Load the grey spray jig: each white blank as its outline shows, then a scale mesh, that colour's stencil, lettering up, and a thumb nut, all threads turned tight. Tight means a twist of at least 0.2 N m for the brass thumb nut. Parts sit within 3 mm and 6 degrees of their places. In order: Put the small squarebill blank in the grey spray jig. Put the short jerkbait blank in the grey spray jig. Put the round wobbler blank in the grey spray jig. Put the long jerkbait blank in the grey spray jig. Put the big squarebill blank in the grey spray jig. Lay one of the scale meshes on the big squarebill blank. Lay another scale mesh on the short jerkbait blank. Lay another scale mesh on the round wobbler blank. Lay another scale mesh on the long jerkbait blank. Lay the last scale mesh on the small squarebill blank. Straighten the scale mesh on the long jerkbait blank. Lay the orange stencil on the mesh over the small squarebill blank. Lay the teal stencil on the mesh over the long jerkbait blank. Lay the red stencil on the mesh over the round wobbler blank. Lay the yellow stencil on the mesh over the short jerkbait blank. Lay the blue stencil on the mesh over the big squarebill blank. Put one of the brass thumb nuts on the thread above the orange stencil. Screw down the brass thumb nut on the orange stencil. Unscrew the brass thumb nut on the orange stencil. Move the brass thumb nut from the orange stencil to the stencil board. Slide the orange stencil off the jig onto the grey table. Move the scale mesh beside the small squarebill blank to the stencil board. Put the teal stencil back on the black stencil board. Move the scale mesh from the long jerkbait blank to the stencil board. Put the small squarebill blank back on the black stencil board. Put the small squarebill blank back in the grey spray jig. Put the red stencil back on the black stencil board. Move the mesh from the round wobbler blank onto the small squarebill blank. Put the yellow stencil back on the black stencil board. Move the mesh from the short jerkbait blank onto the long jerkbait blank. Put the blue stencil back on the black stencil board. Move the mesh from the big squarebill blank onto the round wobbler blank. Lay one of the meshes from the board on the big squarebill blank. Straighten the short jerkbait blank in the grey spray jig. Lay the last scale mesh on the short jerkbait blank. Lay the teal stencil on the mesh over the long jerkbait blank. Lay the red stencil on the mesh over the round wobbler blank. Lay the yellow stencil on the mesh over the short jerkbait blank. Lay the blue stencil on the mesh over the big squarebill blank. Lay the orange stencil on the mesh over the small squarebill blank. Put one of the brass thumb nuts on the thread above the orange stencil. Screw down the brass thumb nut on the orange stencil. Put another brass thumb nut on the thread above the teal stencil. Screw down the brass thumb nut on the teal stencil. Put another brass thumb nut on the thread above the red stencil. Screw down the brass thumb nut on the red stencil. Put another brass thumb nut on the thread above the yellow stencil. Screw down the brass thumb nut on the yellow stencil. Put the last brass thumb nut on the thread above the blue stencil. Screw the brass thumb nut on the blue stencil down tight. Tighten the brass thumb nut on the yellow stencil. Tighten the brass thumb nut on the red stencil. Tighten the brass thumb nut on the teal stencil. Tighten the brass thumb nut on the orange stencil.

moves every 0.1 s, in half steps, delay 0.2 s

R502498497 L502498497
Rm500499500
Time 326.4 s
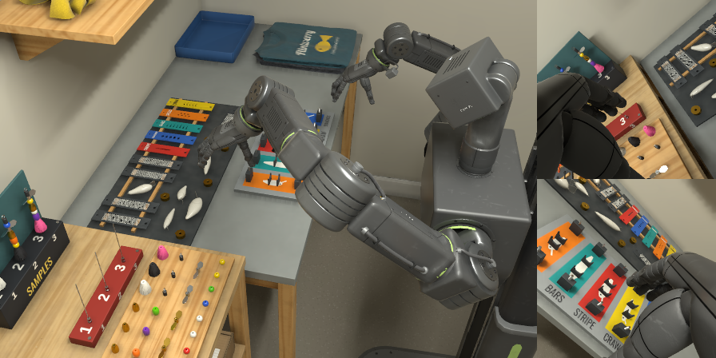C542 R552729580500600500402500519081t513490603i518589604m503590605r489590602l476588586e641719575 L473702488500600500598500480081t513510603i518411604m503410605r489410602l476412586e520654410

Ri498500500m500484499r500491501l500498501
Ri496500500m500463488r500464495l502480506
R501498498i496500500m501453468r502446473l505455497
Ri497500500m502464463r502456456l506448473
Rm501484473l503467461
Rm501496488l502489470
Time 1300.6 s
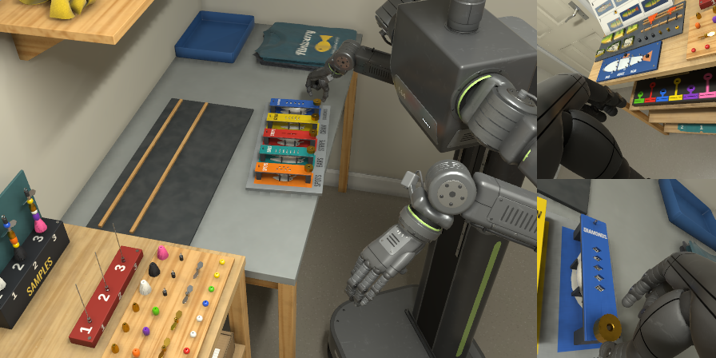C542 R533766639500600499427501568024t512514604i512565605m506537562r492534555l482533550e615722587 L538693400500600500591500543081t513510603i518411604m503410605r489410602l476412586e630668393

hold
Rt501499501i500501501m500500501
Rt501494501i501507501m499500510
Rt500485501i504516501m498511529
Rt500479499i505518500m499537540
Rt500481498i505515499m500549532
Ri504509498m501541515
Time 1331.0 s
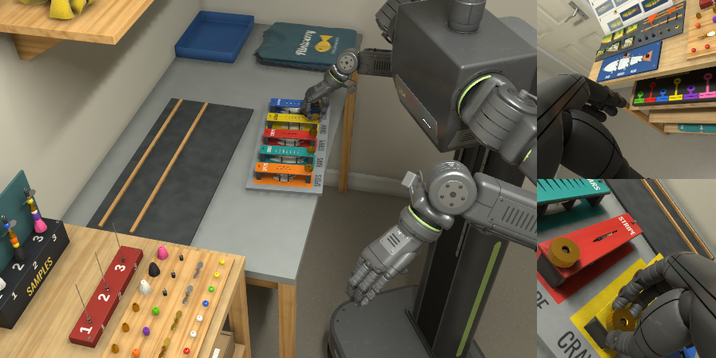C542 R531771619500600499400500490016t512525604i520553604m504555604r492536547l482535542e620715594 L538693400500600500591500543081t513510603i518411604m503410605r489410602l476412586e630668393

hold
hold
Rt510524490i498489497
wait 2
R498500503500506500500
R499500502500510500500
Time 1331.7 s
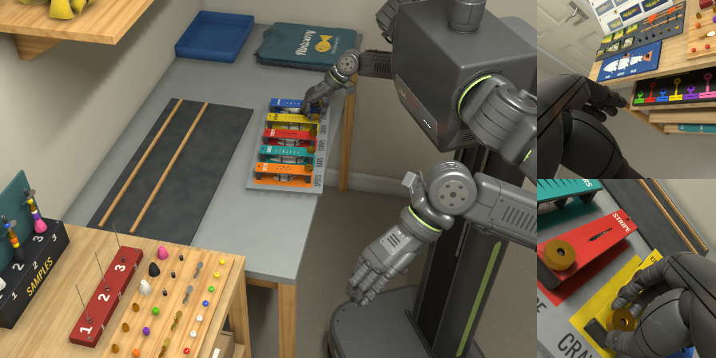C542 R531771619500600499400500495016t511525604i521552605m504555604r492536547l482535542e620716593 L538693400500600500591500543081t513510603i518411604m503410605r489410602l476412586e630668393

R499500502500512500500
R498500503501512498500
hold
Rt511525490i496489496
hold
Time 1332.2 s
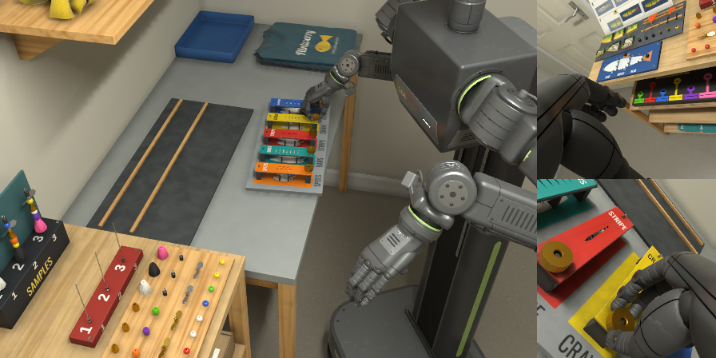C542 R531771619500600499400500501016t511525604i521552605m504555604r492536547l482535542e620717590 L538693400500600500591500543081t513510603i518411604m503410605r489410602l476412586e630668393

hold
hold
R499500504500506500500
R499500504500512500500
R499500504500516500500
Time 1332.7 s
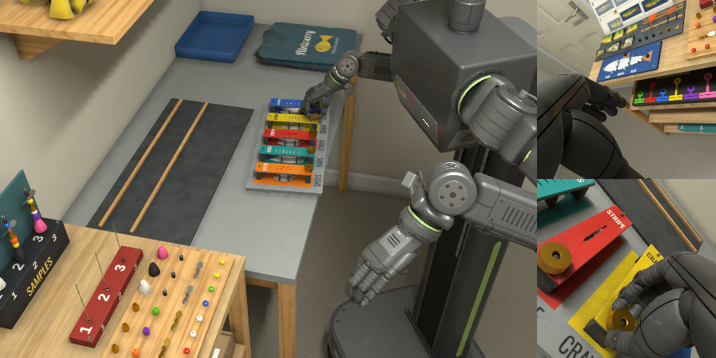C542 R530771619500600500400500502017t512525604i520552605m504555604r492536547l482535542e620717590 L538693399500600500591500543081t513510603i518411604m503410605r489410602l476412586e630668393

R499500504500516500500
Rt506523490
Rt494520491i499489496m501486495
Rt492508497
hold
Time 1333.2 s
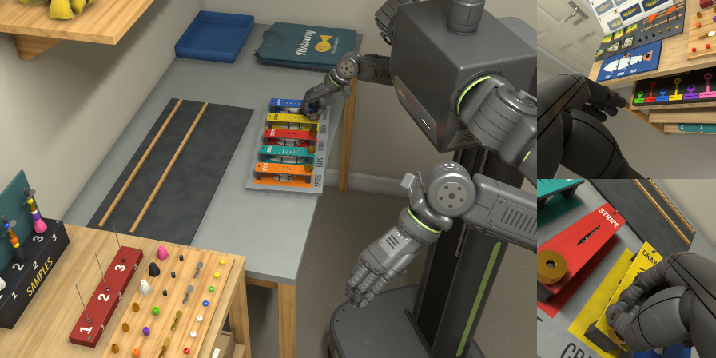C542 R529771618500600499401500511000t524542598i518548604m504552604r492536547l482535542e619719586 L537693399500600500590500543081t513510603i518411604m503410605r489410602l476412586e630668392

Rt492508497i499491497m500487495
Rt492509496i498490497m500486495
R505500506t491505498i499492497m501488496
R505498506t491502500i499494498m501490497
R505498504t490500501i499495499m501492497
R503496502t490498501i499497499
R504494501t490497502i499497499m500494498
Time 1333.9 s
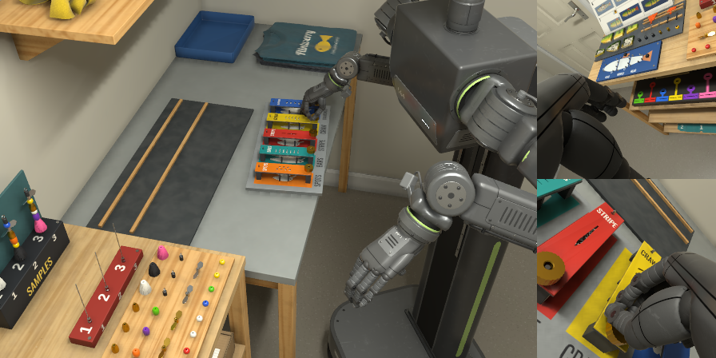C542 R529770618500600499401500511000t524541600i520548605m505552605r492536547l482535542e619719586 L537693399500600500591500543081t513510603i518411604m503410605r489410602l476412586e630668393

R504492501t490495502i500499499m500495498
R504490501t490494502
R505488504t491494502m500496498r500500501l500500501
R505486504t492496502m500495498
R504484505
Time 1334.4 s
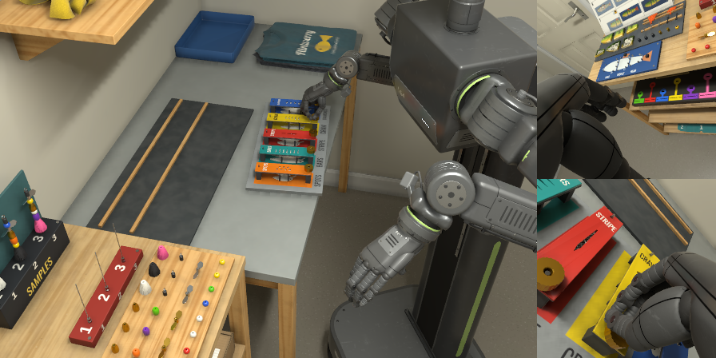C542 R529769617500600499401500511000t521537601i520547604m505552605r492536547l482535543e619719586 L537693399500600500591500542081t513510603i518411604m503410605r489410602l476412586e630668393

R502486504t495500500
R502490501t498494502i500503502m500500501r500498504l501499504
Ri500503501
Rl500499503
Rm500501500r500500502
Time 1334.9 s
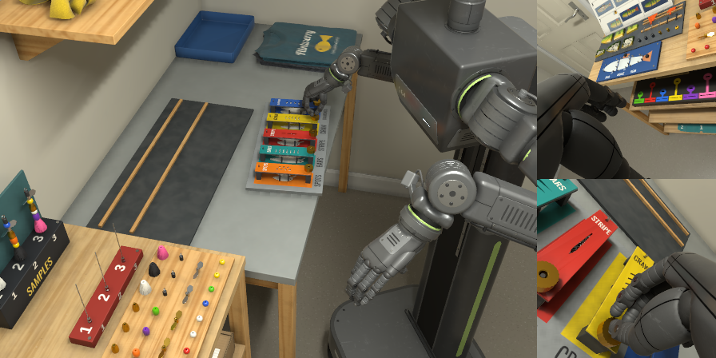C542 R530766618500600499401500511006t513531604i520549605m505549605r492534551l482534546e620718587 L538693400500600500591500542081t513510603i518411604m503410605r489410602l476412586e630668393

Ri500501500m500501500r500500502l500500501
R500500500500496500500t500494500i500506500m500507500
R500498497500488500500t500488500i500512500m500512500r500500502l500500501
R497496490500474500500t500486500i500514500m500514500l500500501
R496496485500460500500r500500502l500500501
R497498480500446500500
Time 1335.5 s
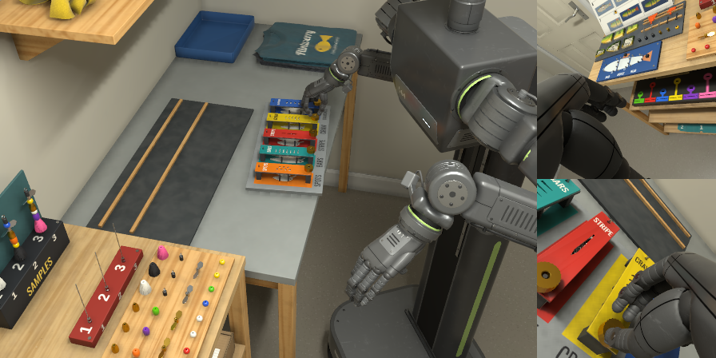C542 R530766617500600500400500507024t513522605i520558605m505558605r492534554l482534548e620717589 L538693400500600500591500543081t513510603i518411604m503410605r489410602l476412586e630668393

R498498479500434500500i500501500m500501500l501500501
R498500479499426502500e484464575
R498500479497424500500e474470573
R495500479497424500500l500499501
R495500479500424500500
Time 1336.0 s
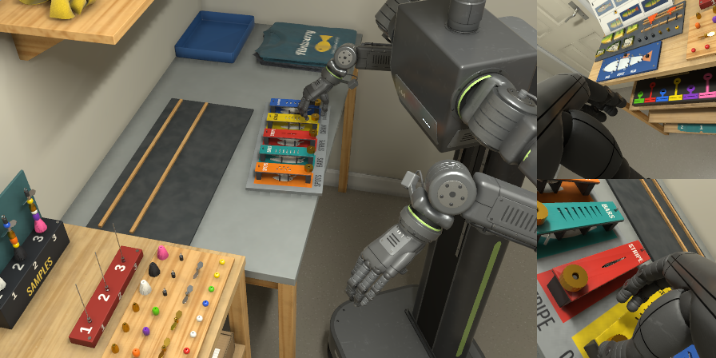C542 R529765613500600500407500463038t513514605i520565605m505565605r492534555l482533549e618710604 L538693400500600500591500542081t513510603i518411604m503410605r489410602l476412586e630668393

R496500482500424500500
R499498482500424500500
R497498480500422500500
R497498480500422500500e438470564
R497500480498424499500e433462567
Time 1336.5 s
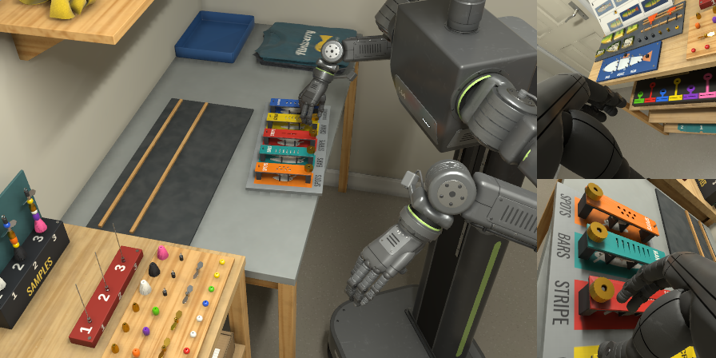C542 R528765609500600500441500419038t513514605i520564605m505565605r492534555l482533550e609705617 L538693400500600500591500542081t513510603i518411604m503410605r489410602l476412586e630668393

R497500480498424499500e426450570
R497500480498424499500e419446567
R498500479499424502500e412442562
R498500479500428500500e414452549
R497500478500434500500e413454540
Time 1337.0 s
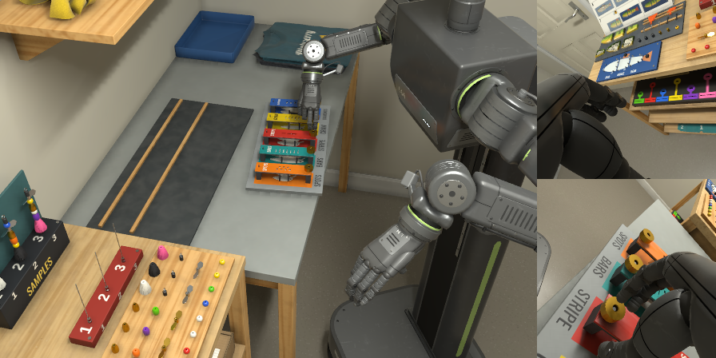C542 R528765604500600500495500400038t513514605i520564605m505565605r492534555l482533550e593695631 L538693400500600500591500543081t513510603i518411604m503410605r489410602l476412586e630668393

R497502480500448500500e426462530
R499504487498464499500
R500504493498480499500
hold
hold
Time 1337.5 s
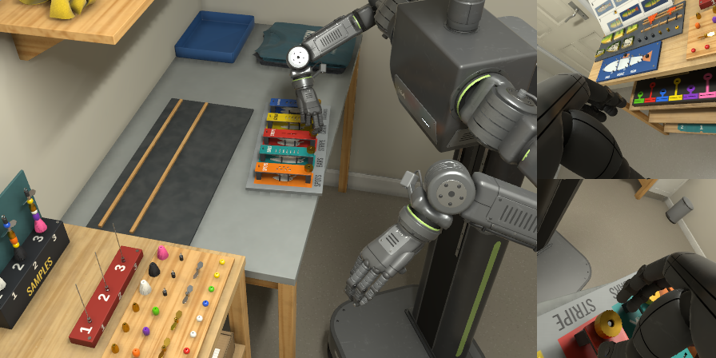C542 R527766600500600500535500406038t513514605i520564605m505565605r492534555l482533550e579689637 L537693400500600500591500542081t513510603i518411604m503410605r489410602l476412586e630668393

hold
R501502498
R502506497
R502514497500500503500
R503518500
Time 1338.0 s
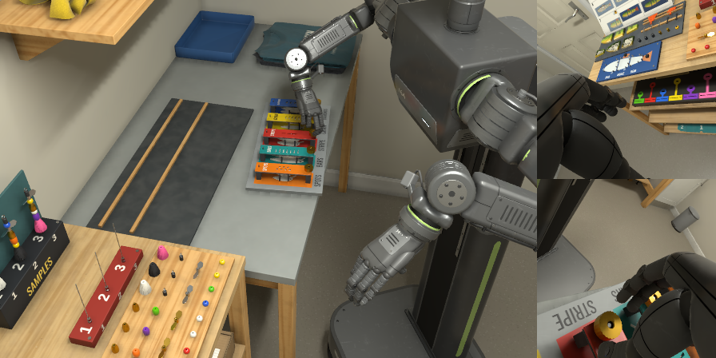C542 R527767600501600500537500407038t513514605i520564605m505565605r492534555l482533550e578689637 L538693400500600500591500543081t513510603i518411604m503410605r489410602l476412586e630668393

R503518500
R502516501500500500500
hold
hold
hold
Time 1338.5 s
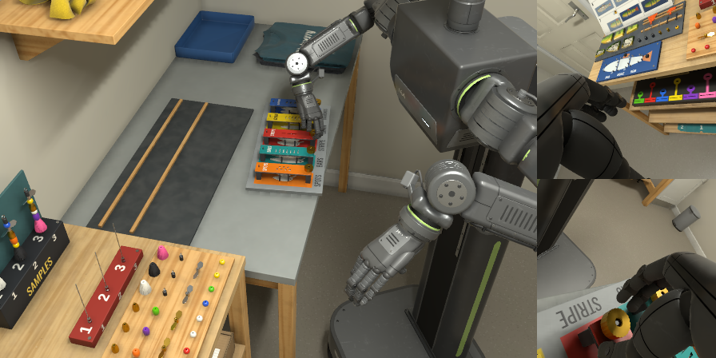C542 R527770599500600500537500407038t513514605i520564605m505565605r492534555l482532550e577690636 L538693400500600500591500543081t513510603i518411604m503410605r489410602l476412586e630668393

Rt500503500i500498500m500497500
Rt500509500i500492500m500491500
Rt500512500i500489500m500488500
Rt500512500i500489500m500488500
Rt500504500i500496500m500494500
Rt500504498m500497498
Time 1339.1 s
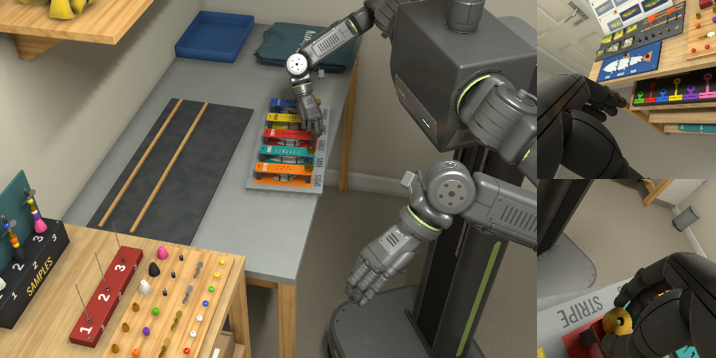C542 R527770599500600500537500407020t513523605i520555605m505554606r492534555l482533550e577690636 L537693400500600500591500543081t513510603i518411604m503410605r489410602l476412586e630668393

Rt501515495i499494498m500493496r500500498l500501498
Rt503525490i498489496m499489494l501500498
Rt503527489i498488495m499487494r500500497l501500498
Rt503527489i498487495m499487494l501500498
Rr500500498
Ri499486496r500500498l500500498
Rr500500498l500500498
